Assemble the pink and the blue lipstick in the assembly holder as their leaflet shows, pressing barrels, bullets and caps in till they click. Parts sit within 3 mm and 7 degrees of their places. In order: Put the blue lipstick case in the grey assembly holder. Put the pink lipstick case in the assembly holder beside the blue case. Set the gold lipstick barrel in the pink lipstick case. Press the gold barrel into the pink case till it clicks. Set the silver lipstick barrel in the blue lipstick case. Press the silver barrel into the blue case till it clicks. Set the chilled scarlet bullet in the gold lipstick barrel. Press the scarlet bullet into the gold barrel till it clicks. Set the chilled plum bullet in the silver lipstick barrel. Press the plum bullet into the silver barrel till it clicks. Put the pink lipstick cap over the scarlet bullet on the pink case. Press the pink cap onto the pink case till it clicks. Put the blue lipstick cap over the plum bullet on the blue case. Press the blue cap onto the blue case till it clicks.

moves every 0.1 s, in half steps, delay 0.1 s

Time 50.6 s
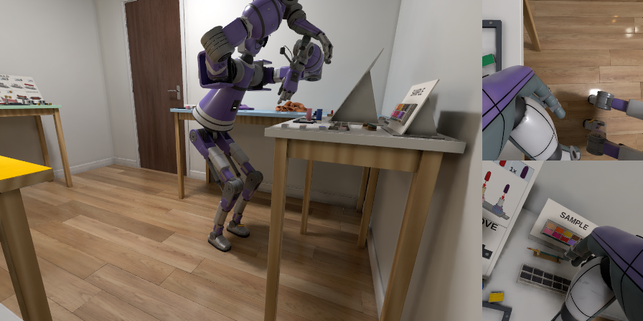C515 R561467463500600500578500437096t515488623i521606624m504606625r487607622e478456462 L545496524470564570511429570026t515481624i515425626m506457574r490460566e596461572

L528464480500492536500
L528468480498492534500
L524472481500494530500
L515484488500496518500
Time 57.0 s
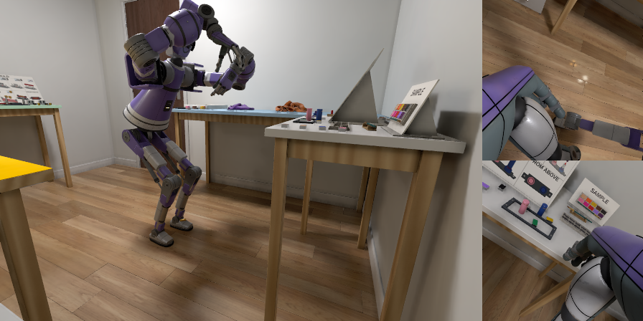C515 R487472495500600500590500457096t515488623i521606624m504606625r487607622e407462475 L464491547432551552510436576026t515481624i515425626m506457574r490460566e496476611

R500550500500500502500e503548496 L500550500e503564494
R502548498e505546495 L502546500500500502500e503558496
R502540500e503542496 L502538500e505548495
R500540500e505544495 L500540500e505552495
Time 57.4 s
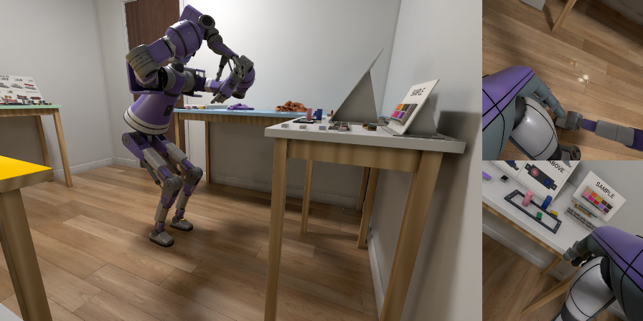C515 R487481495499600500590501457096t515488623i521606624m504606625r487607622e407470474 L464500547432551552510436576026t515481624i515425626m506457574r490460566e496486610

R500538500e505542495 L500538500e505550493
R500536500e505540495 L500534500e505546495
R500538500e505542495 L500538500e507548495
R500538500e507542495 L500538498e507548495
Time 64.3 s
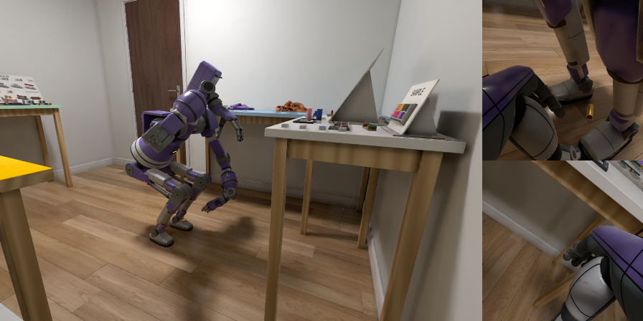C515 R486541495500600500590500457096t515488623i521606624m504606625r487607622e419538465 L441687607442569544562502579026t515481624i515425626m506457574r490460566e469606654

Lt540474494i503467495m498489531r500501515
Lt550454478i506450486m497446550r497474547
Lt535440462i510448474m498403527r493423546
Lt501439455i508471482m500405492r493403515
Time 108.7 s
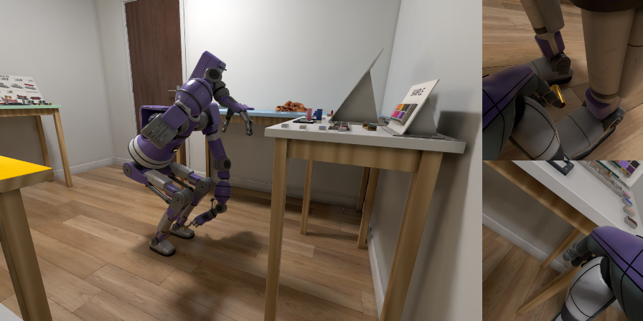C515 R495531472500600500590500457096t515488623i521606624m504606625r487607622e428529444 L425706594448567552567495574067t515512623i515404626m506456575r490460566e470606610

hold
Li500502500
hold
Li500501500
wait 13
Li499502500
hold
hold
hold
hold
hold
Li500503501
hold
hold
hold
hold
hold
Li500502500
hold
Li500501500
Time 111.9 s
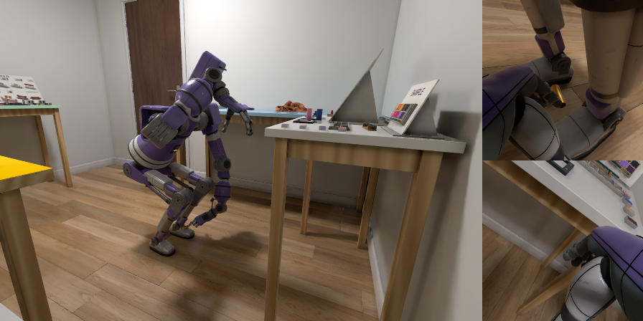C515 R495531472500600500590500457096t515488623i521606624m504606625r487607622e428529444 L425706594448567552567495574067t515512623i516404626m506456575r490460566e470606610

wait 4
Li499502500
hold
hold
Li500503501
hold
hold
Li500503501
hold
hold
Li500502500
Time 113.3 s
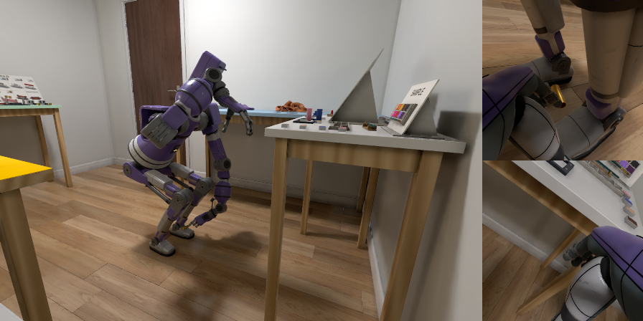C515 R495531472500600500590500457096t515488623i521606624m504606625r487607622e428529444 L425706594448567552567495574067t515512623i516404626m506456575r490460566e470606610

Li500501500
Li499500499
hold
Li499499500
hold
Li500501500
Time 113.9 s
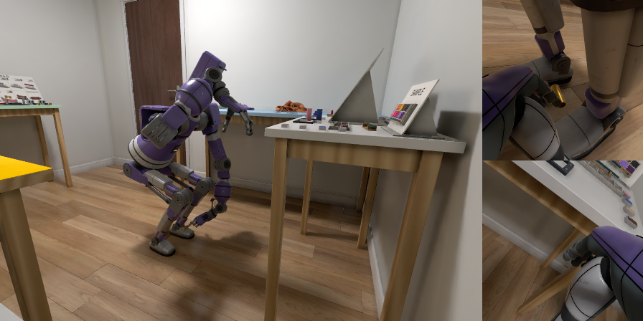C515 R495531472500600500590500457096t515488623i521606624m504606625r487607622e428529444 L425706594448567552567495574067t515512623i515404626m506456575r490460566e470606610

hold
Li499500500
hold
hold
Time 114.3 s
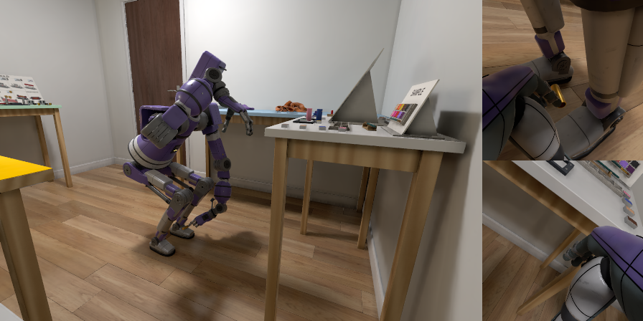C515 R495531472500600500590500457096t515488623i521606624m504606625r487607622e428529444 L425706594448567552567495574067t515512623i515404626m506456575r490460566e470606610

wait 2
Li500499499
hold
Li500498499
Li500499500
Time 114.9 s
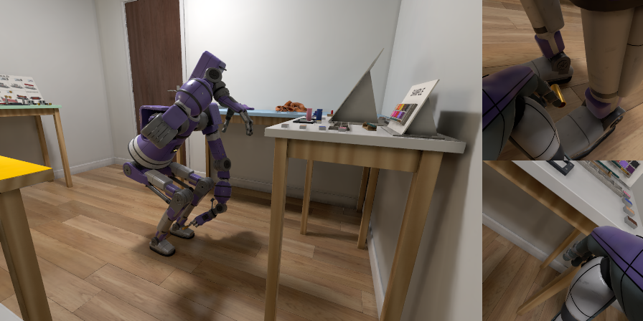C515 R495531472500600500590500457096t515488623i521606624m504606625r487607622e428529444 L425706594448567552567495574068t515512623i515403625m506456575r490460566e470606610

hold
Li500501500
Li500501500
hold
Li500502501
hold
Li500503501
hold
Li499502500
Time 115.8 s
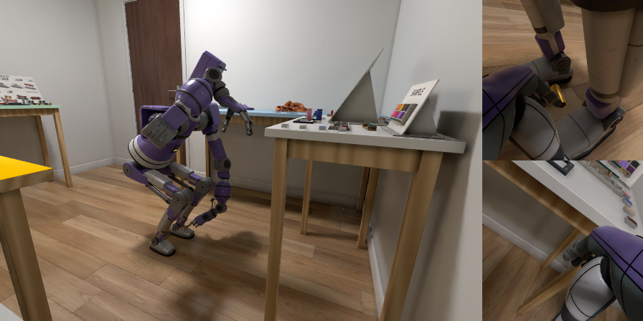C515 R495531472500600500590500457096t515488623i521606624m504606625r487607622e428529444 L425706594448567552567495574067t515512623i516404626m506456575r490460566e470606610

hold
Li499501500
hold
hold
hold
Li500501500
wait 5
Li500502500
Li500502501
Li500503501
hold
hold
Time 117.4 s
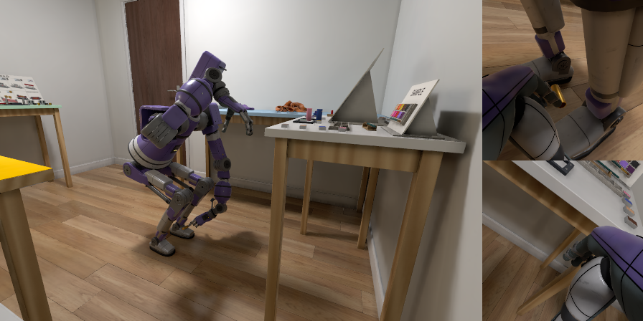C515 R495531472500600500590500457096t515488623i521606624m504606625r487607622e428529444 L425706594448567552567495574067t515512623i516404626m506456575r490460566e470606610

Li500502500
hold
Li500501500
hold
Li499501500
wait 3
Li500502500
Li500502501
hold
Li500503501
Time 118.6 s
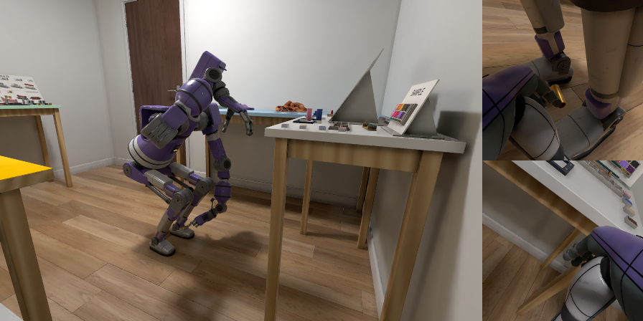C515 R495531472500600500590500457096t515488623i521606624m504606625r487607622e428529444 L425706594448567552567495574067t515512623i515404626m506456575r490460566e470606610

L503498494500498498500
L508492485498494500500i500501500
L507488471496490502500i500494498
L500488464494488503500i500489497
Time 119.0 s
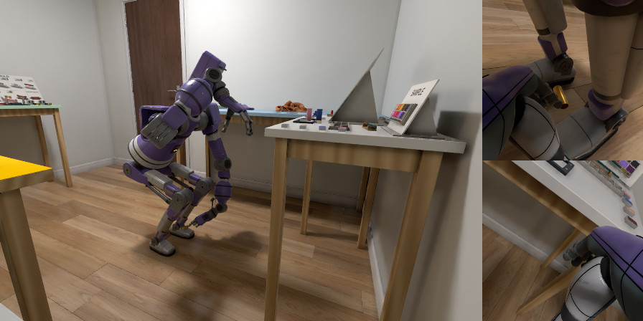C515 R495531472500600500590500457096t515488623i521606624m504606625r487607622e428529444 L426705592446568550565496576066t515512623i516406627m506456575r490460566e472605611

L496492466494488503500i500490498
L493494473496490502500
L494496483496494502500
hold
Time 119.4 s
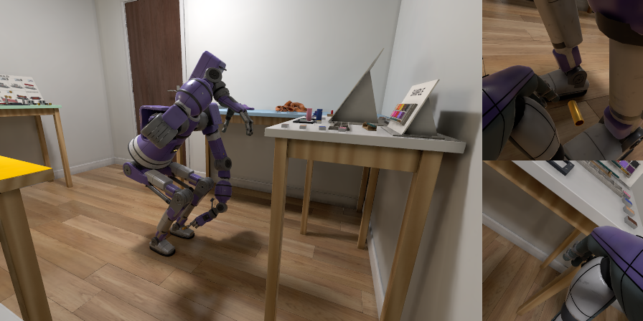C515 R495531472500600500590500457096t515488623i521606624m504606625r487607622e428529444 L425703585441568543559500581072t515512623i515394624m506456575r490460566e471605611

hold
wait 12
Lt501494501i503500500
Lt502492502
Lt502487503i503501501
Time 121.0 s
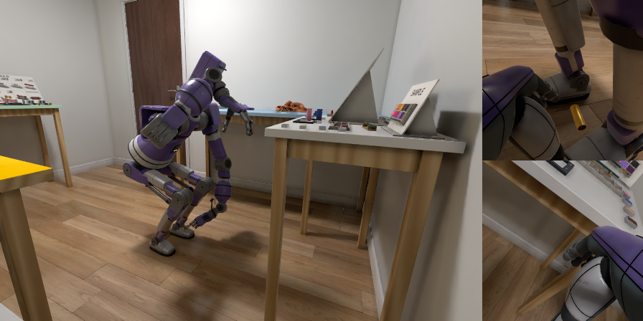C515 R495531472500600500590500457096t515488623i521606624m504606625r487607622e428529444 L424703585440568542558500581068t516509624i517395624m506456575r490460566e471605611

Lt501489502i503502501
Lt501488502
Lt501488501i502500500
Lt501489501i501500500
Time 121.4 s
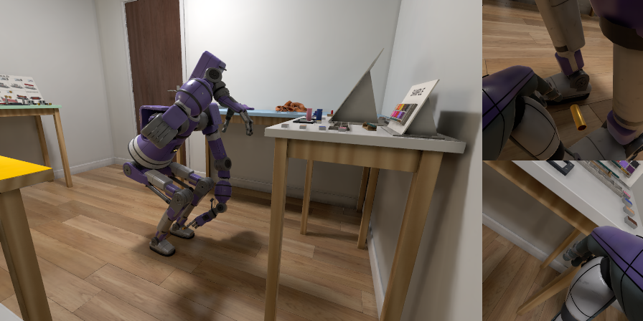C515 R495531472500600500590500457096t515488623i521606624m504606625r487607622e428529444 L424703585440568542558500581055t517497626i520397625m506456575r490460566e471605611

Lt501489500i500501500
Lt501490500
Lt501490500i499501501
Lt502490500i500502501
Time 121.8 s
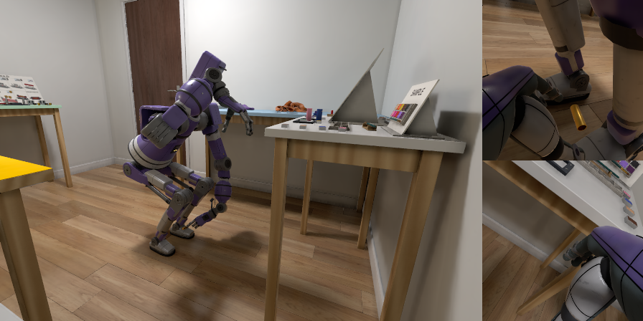C515 R495531472500600500590500457096t515488623i521606624m504606625r487607622e428529444 L424703585440568542558500581039t519481627i521398625m506456575r490460566e471605611

hold
Lt501502499i501495498
Lt500503499
Lt500492499
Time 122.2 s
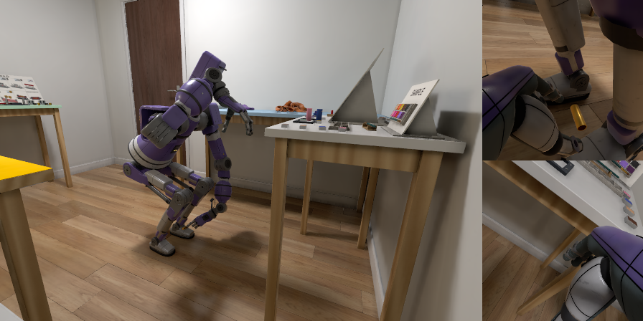C515 R495531472500600500590500457096t515488623i521606624m504606625r487607622e428529444 L424703585440568542558500581034t521476626i521396625m506456575r490460566e471605611

Lt500490499i500496499
Lt500490499
Lt501490498i500497499
Lt501490498i500496498
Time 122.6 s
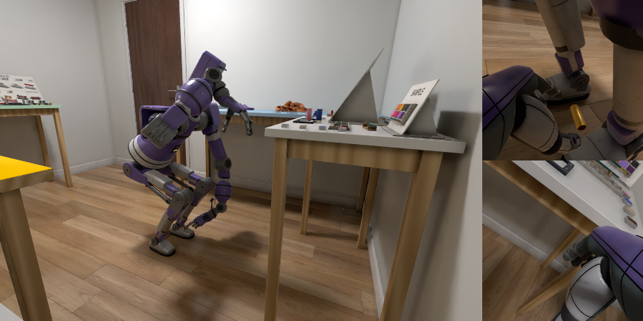C515 R495531472500600500590500457096t515488623i521606624m504606625r487607622e428529444 L424703585440568542558500581027t521466625i522391623m506456575r490460566e471605611

Lt501492498i500497499
Lt500495499
Lt500497499i500498499
hold
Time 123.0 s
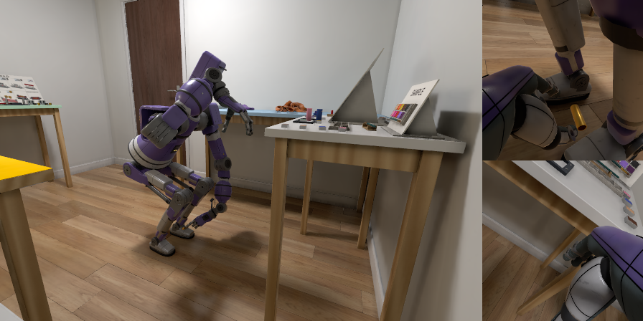C515 R495531472500600500590500457096t515488623i521606624m504606625r487607622e428529444 L424703585440568542558500581019t521456623i522388622m506456575r490460566e471605611

hold
Lt500499499e509498491
hold
Lt500499499e514496486
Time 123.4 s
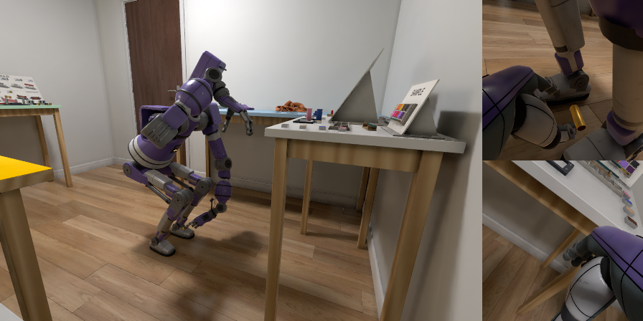C515 R495531472500600500590500457096t515488623i521606624m504606625r487607622e428529444 L425703585441568542558500581017t522454622i522387621m506456575r490460566e472605610

Lt501498499e516494484
L500502498500502498500t501498499
L492506499500510496500t501498499
L486512500499516492500
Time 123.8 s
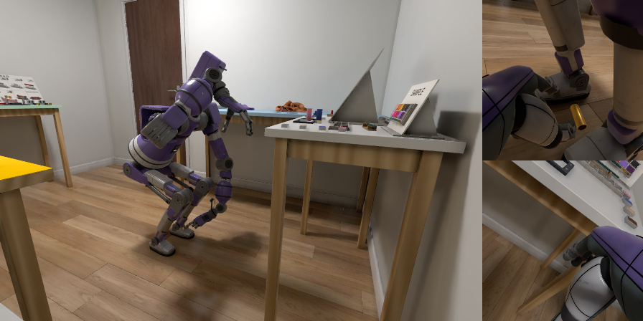C515 R495531472500600500590500457096t515488623i521606624m504606625r487607622e428529444 L424703585443569544561500579015t523452621i522387621m506456575r490460566e474604607

L484514498499520492500
L484514500499518492500
L482514504499510494500t499501500
L481512506t499502500
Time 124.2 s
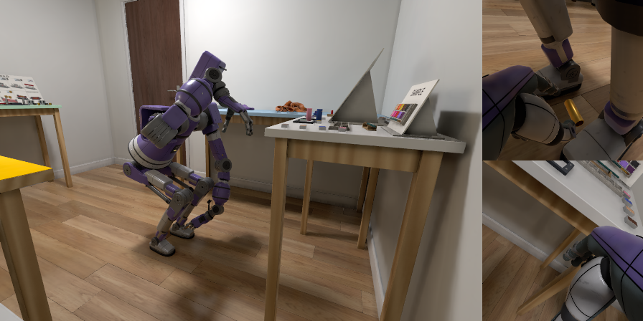C515 R495531472500600500590500457096t515488623i521606624m504606625r487607622e428529444 L421706585452572550569497572015t523452620i522387621m506456575r490460566e472605603

L482510504
L488506503
L490504503t500501500
Lt500501500
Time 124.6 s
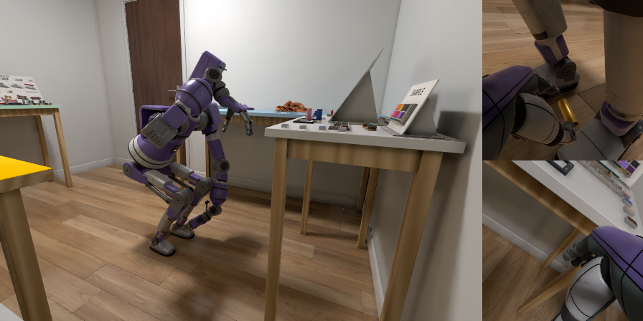C515 R495531472500600500590500457096t515488623i521606624m504606625r487607622e428529444 L417708586452573550570497572017t522454620i522387621m506456575r490460566e468607602

L498500500
hold
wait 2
L500502502499502504500
L498504502495502507500
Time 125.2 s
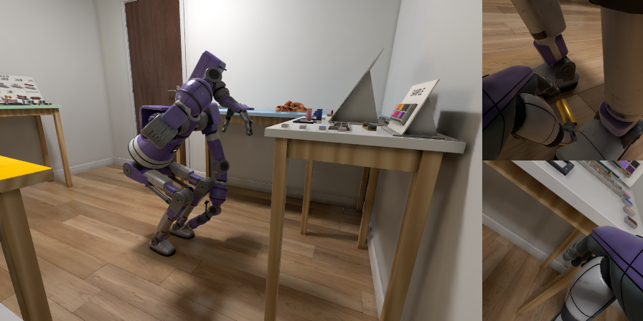C515 R495531472500600500590500457096t515488623i521606624m504606625r487607622e428529444 L417708586452573550570497572017t522454620i522387621m506456575r490460566e468607602

hold
hold
hold
Li500504502
hold
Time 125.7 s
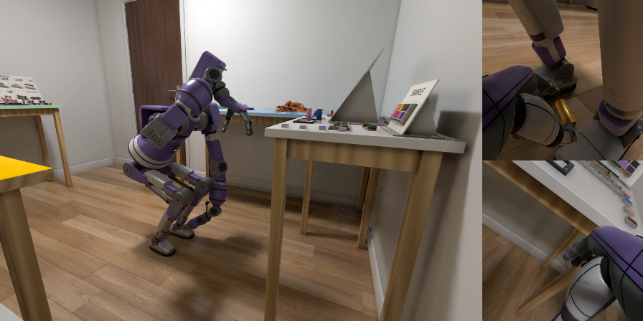C515 R495531472500600500590500457096t515488623i521606624m504606625r487607622e428529444 L417709586451572548570500571017t522454620i522387621m506456575r490460566e465607601

Li500504502
hold
hold
Lt500498499
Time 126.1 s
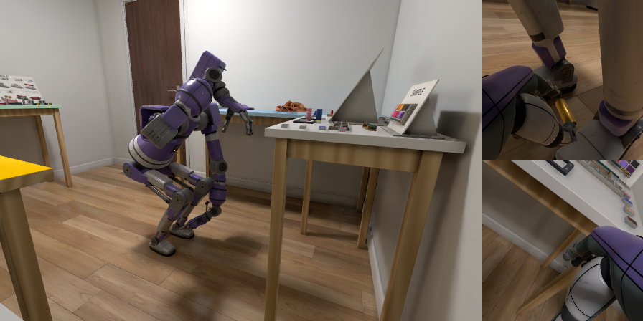C515 R495531472500600500590500457096t515488623i521606624m504606625r487607622e428529444 L417709586451572548570500571015t522454620i522392623m506456575r490460566e465607601

Lt501496499
hold
Lt500499500
Lt500500501
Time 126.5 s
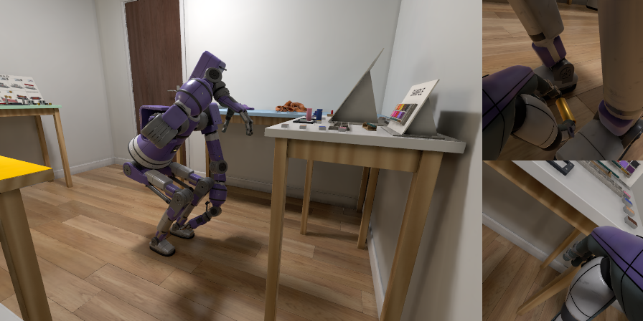C515 R495531472500600500590500457096t515488623i521606624m504606625r487607622e428529444 L417709586451572548570500571012t523451620i521392623m506456575r490460566e465607601

hold
Lt500499500
Lt500501500
hold
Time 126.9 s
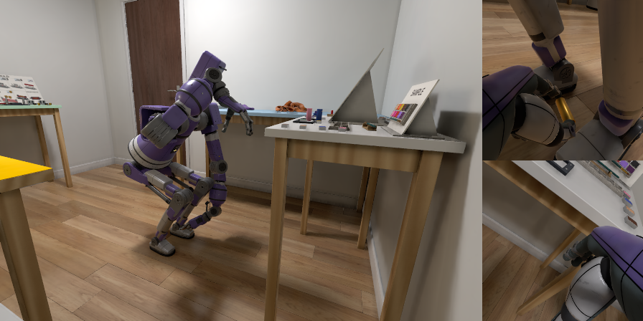C515 R495531472500600500590500457096t515488623i521606624m504606625r487607622e428529444 L417709586451572548570500571012t522451620i521392623m506456575r490460566e465607601

Lt500502501
hold
Lt500502501
Lt499503501
Lt500499500i500502501
Lt500497499i500499500
